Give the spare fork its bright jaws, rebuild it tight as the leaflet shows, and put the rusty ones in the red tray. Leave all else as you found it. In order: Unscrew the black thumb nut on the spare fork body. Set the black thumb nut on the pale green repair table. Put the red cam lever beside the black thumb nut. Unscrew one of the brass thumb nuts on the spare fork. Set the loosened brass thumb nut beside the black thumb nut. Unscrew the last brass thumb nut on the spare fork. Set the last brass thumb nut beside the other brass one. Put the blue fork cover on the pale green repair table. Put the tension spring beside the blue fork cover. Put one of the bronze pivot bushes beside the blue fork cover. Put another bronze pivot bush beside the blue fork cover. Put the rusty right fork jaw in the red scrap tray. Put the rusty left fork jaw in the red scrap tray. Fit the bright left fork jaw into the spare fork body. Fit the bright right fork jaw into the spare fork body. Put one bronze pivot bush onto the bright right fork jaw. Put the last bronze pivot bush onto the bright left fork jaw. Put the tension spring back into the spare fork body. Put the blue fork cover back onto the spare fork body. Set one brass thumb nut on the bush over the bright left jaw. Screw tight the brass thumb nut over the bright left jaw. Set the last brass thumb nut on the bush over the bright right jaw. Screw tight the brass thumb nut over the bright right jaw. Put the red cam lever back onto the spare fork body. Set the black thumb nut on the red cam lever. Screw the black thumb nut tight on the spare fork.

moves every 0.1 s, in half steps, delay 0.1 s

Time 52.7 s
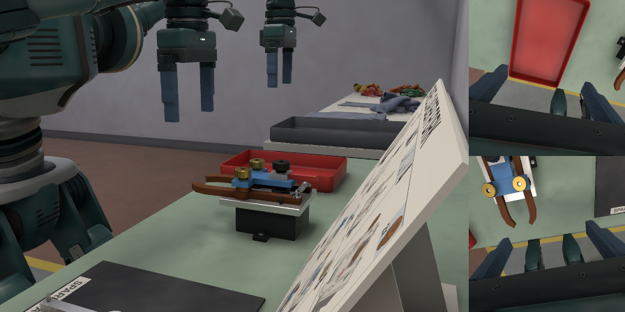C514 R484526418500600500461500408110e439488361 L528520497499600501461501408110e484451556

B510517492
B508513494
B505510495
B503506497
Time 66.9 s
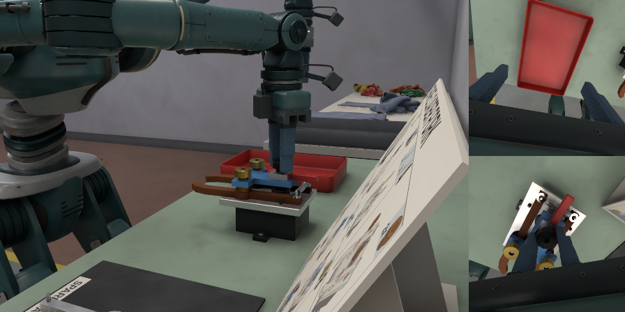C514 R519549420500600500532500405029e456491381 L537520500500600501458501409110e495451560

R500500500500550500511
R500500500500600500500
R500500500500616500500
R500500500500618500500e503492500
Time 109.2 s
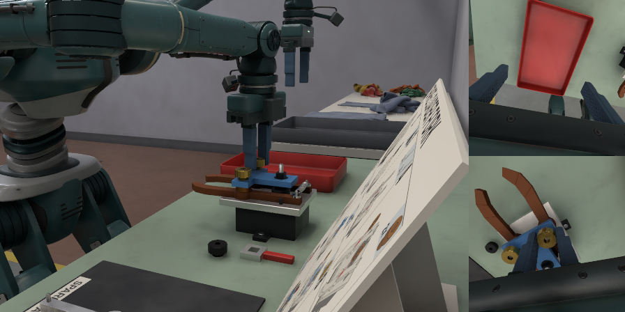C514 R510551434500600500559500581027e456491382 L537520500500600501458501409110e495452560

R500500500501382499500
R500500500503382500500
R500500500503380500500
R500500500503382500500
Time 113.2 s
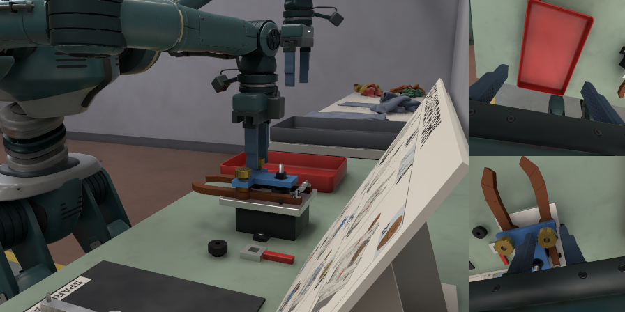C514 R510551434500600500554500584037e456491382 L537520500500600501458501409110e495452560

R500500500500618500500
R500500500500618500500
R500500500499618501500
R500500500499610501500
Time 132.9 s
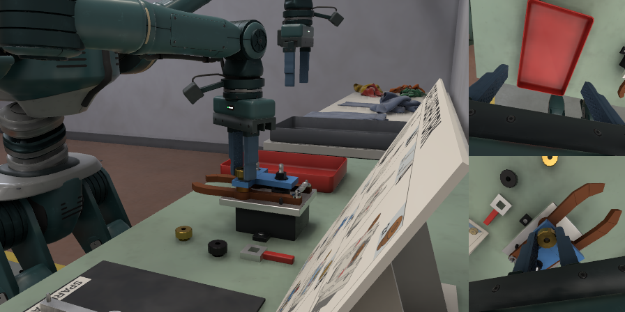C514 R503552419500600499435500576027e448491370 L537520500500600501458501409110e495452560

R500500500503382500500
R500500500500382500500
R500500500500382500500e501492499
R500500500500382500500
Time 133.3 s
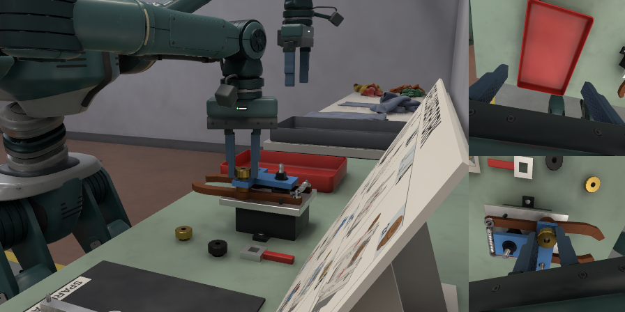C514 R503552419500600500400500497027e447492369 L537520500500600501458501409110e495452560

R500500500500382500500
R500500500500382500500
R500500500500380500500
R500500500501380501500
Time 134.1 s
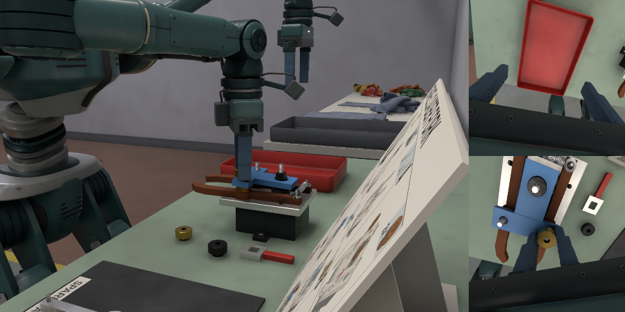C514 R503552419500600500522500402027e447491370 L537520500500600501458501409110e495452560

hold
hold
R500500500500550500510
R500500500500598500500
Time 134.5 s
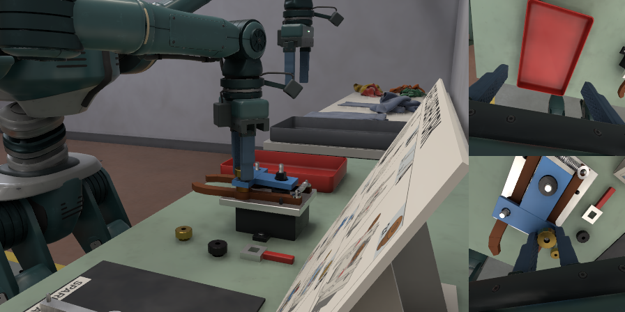C514 R503552419500600500532500405027e447491369 L537520500500600501458501409110e495452560

R500500500500616500500e503494500
R500500500500618500500
R500500500500618500500
R500500500500618500500
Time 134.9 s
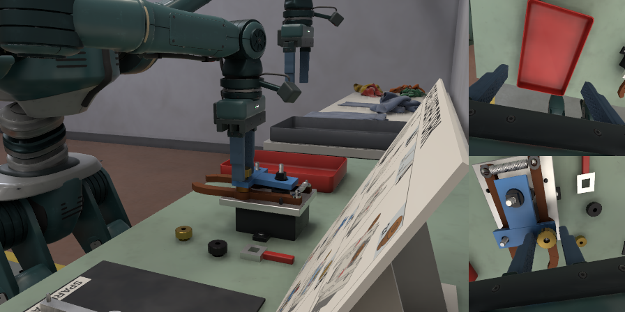C514 R503552419500600500454500411037e447491369 L537520500500600501458501409110e495452560

R500500500500618500500
R500500500500618500500
R500500500500618500500
R500500500500618500500
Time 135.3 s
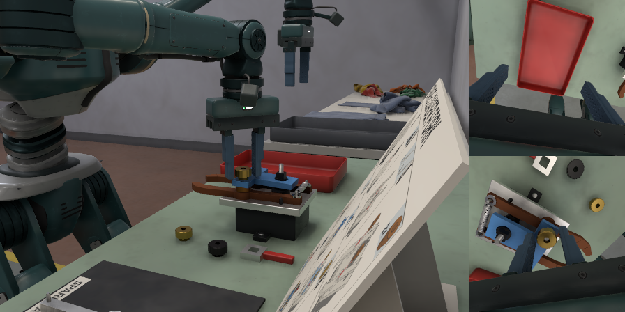C514 R503552419500600500402500480037e447491369 L537520500500600501458501409110e495452560

R500500500500620500500
R500500500500620500500e503494500
R500500500500618500500
R500500500500618500500
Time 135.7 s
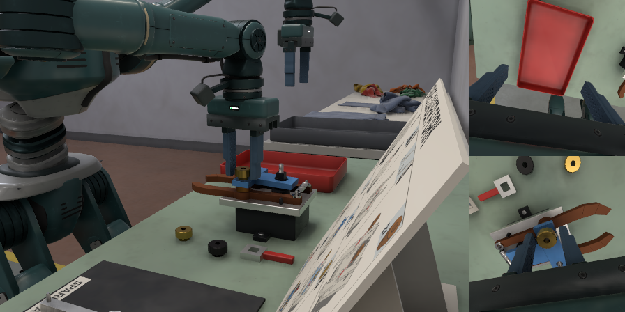C514 R503552419500600500423500564037e447491369 L537520500500600501458501409110e495452560

R500500500500618500500
R500500500499618501500
R500500500499618501500
R500500500500618500500
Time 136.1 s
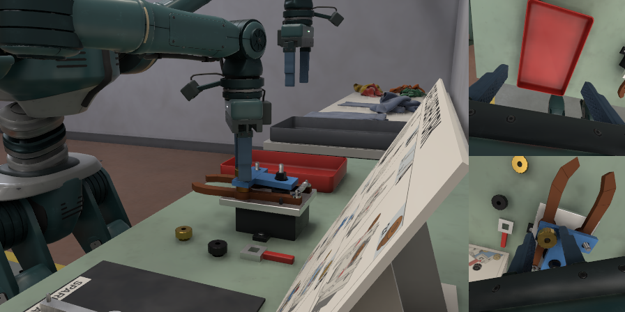C514 R503552419500600500501500600037e447491370 L537520500500600501458501409110e495452560

R500500500500618500500
R500500500500618500500
R500500500499618501500
R500500500499618501500e503494500
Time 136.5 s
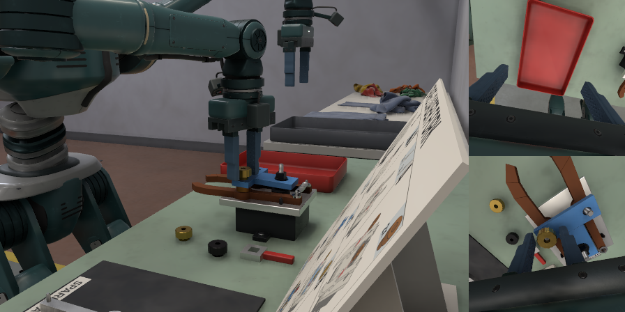C514 R503552419500600500579500562037e447491369 L537520500500600501458501409110e495452560

R500500500500618500500
R500500500500610500500
R500500500500568500500
R500500500500524500500
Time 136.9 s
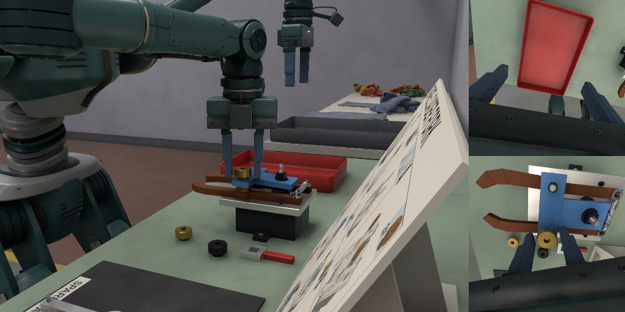C514 R503552419500600500598500480037e447491369 L537520500500600501458501409110e495452560

hold
hold
R500500500500500500483
hold
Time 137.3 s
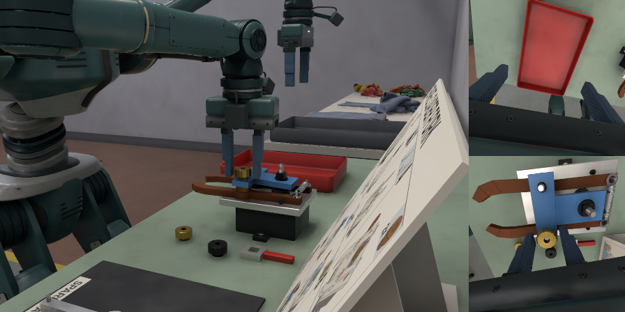C514 R503552419500600500595500470037e447491369 L537520500500600501458501409110e495452560

hold
hold
R500500500500490500500
R500500500500450500500
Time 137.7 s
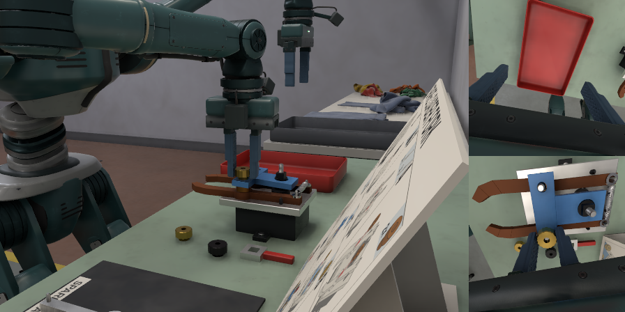C514 R503552419500600500595500469027e447491369 L537520500500600501458501409110e495452560

R500500500500406500490
R500500500500386500500
R500500500500382500500
R500500500500382500500
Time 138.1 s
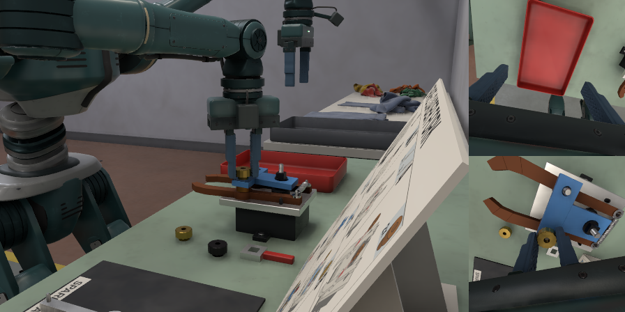C514 R503552419500600500596500527027e447491369 L537520500500600501458501409110e495452560

R500500500500382500500
R500500500501382499500e501494499
R500500500501382499500
R500500500500382500500
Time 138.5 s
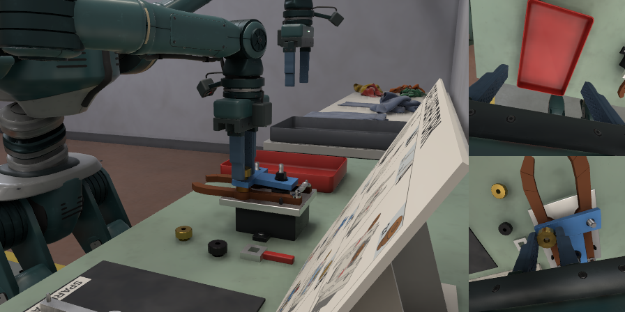C514 R503552419500600500539500592027e447491370 L537520500500600501458501409110e495452560

R500500500501382501500
R500500500503382500500
R500500500503382500500
R500500500501382499500
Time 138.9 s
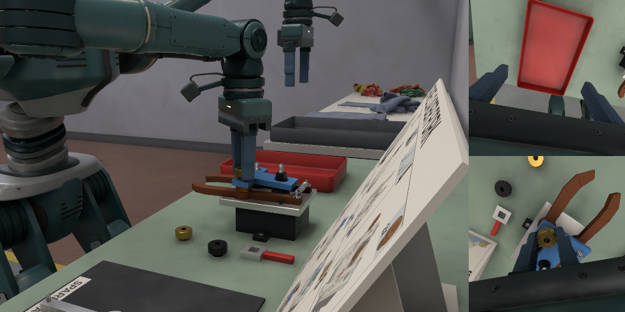C514 R503552419500600499453500588027e447491370 L537520500500600501458501409110e495452560

R500500500500382500500
R500500500501382501500
R500500500501382501500
R500500500501382501500e501494499
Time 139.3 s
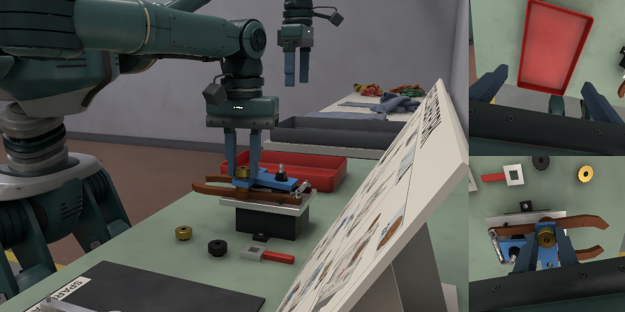C514 R503552419500600500402500519027e447491370 L537520500500600501458501409110e495452560

R500500500501380501500
R500500500500380500500
R500500500500382500500
R500500500501382501500
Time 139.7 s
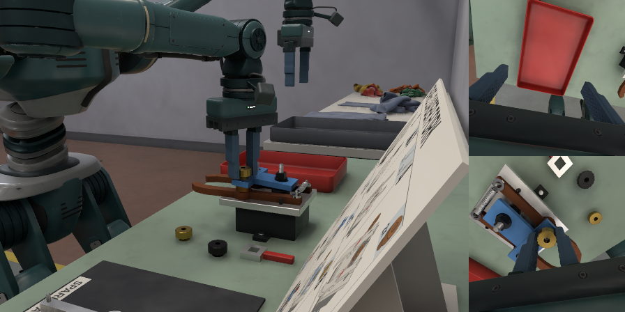C514 R503551419500600500424500435027e447491370 L537520500500600501458501409110e495452560

R500500500501382501500
R500500500500382500500
R500500500501390499500
R500500500501430499500
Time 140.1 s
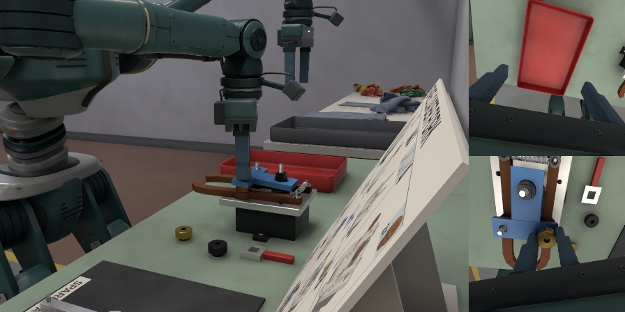C514 R503551419500600500502500400027e447491370 L537520500500600501458501409110e495452560

hold
R501500501500496500500
hold
hold
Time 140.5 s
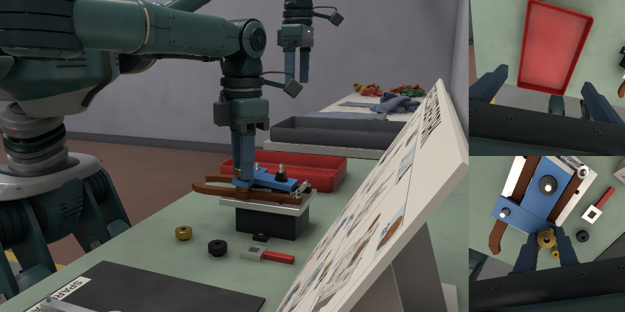C514 R503551419500600500533500405027e447491370 L537520500500600501458501409110e495452560

R500500500500550500510
R500500500500600500500e501494499
R500500500500618500500
R500500500500618500500
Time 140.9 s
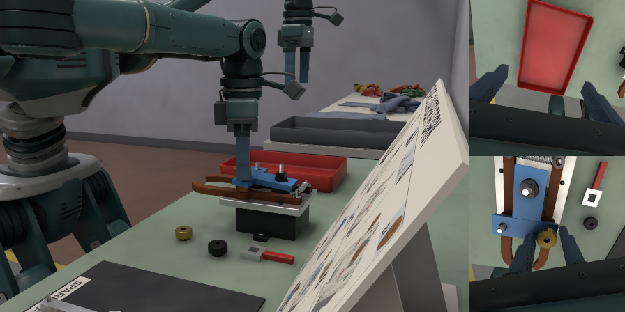C514 R503551419500600500486500401037e447491370 L537520500500600501458501409110e495452560

R500500500500618500500
R500500500500618500500
R500500500500618500500
R500500500500618500500
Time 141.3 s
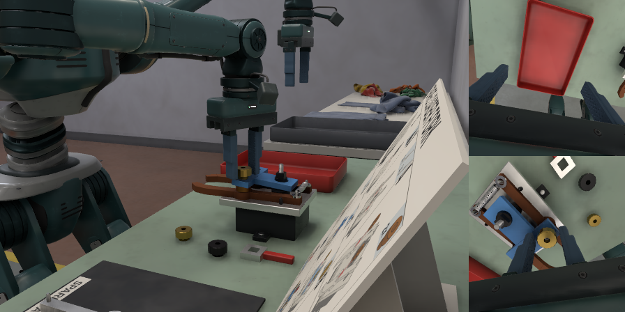C514 R503551419500600500414500449037e447491370 L537520500500600501458501409110e495452560

R500500500500618500500
R500500500500618500500
R500500500499618501500e503494500
R500500500499618501500
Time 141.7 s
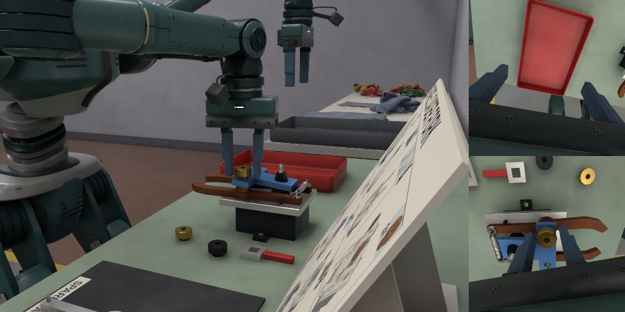C514 R503551419500600500406500535037e447491369 L537520500500600501458501409110e495452560

R500500500500618500500
R500500500500618500500
R500500500500618500500
R500500500500618500500
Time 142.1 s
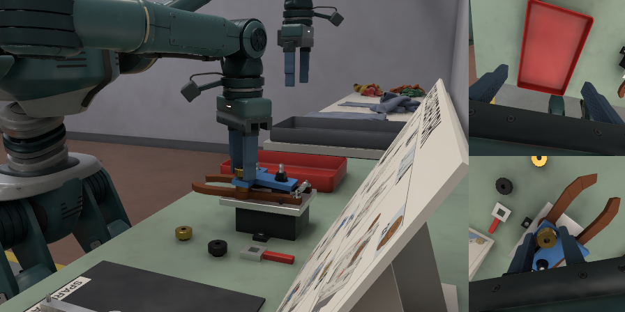C514 R503551419500600500468500595037e447491370 L537520500500600501458501409110e495452560

R500500500499618501500
R500500500499618501500
R500500500500618500500
R500500500500618500500e501496499
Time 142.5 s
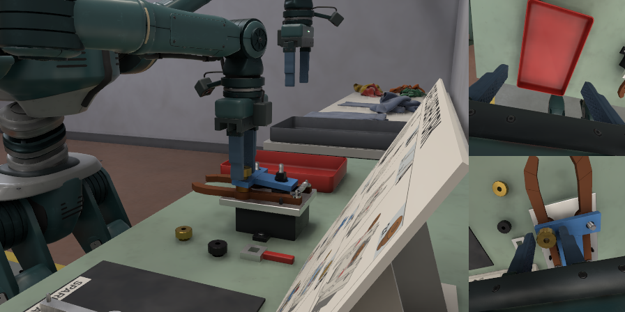C514 R503551419500600500554500584037e447491370 L537520500500600501458501409110e495452560

R500500500499618501500
R500500500499618501500
R500500500500618500500
R500500500500610500500
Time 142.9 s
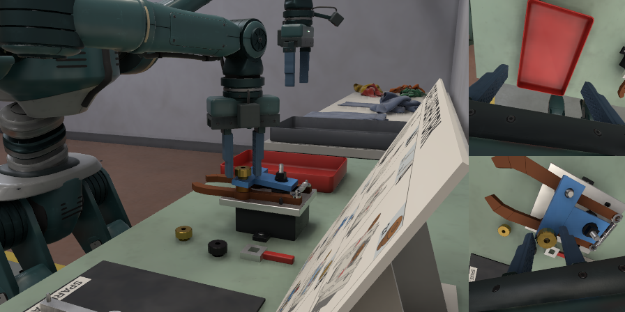C514 R503551419500600500599500511037e447491370 L537520500500600501458501409110e495452560

R500500500499570501500
hold
hold
hold
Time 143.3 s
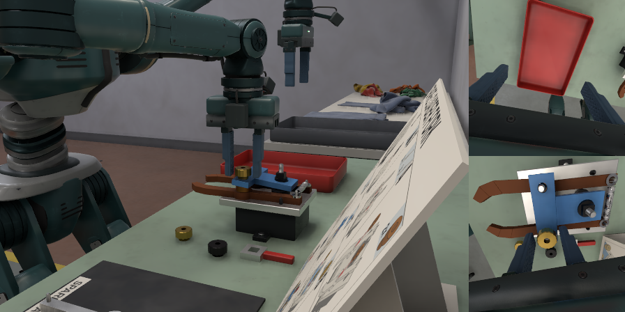C514 R503551419500600500595500470037e447491370 L537520500500600501458501409110e495452560

R500500500500500500483
hold
hold
hold
R500500500500492500500
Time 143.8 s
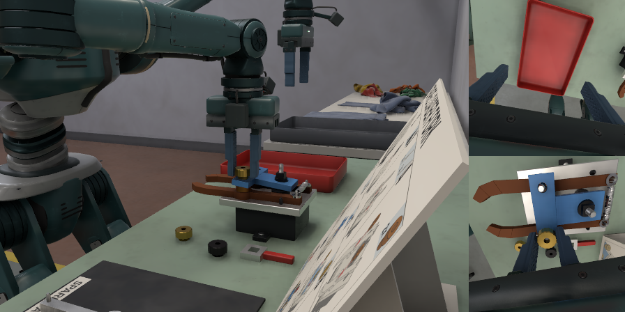C514 R503551419500600500595500470027e448491370 L537520500500600501458501409110e495452560

R500500500501450499500
R500500500501406499490
R500500500500386500500
R500500500500382500500
